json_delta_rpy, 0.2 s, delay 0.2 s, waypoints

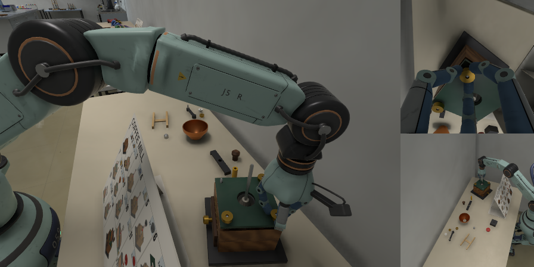R 566 -274 902, 0 0 -100, -97 24 0, 19, tips 0 -17 146, 17 2 146, -14 11 146. Base. Camera 316 -457 1303, 30 76 -57, 93 -37 -1

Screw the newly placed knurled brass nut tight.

{"arm": {"position": {"x": -0.7, "y": 1.2, "z": 0.6}, "rotation": {"roll": 0.0, "pitch": 0.1, "yaw": -0.3}, "grip": 0.18, "thumb": {"thumb_x": 0.0, "thumb_y": -4.7, "thumb_z": 0.1}, "index": {"index_x": 3.8, "index_y": 2.3, "index_z": 0.2}, "middle": {"middle_x": -3.7, "middle_y": 2.6, "middle_z": 0.1}}, "base": {"forward": 0.2, "left": -0.3, "turn_left": 0.0}}
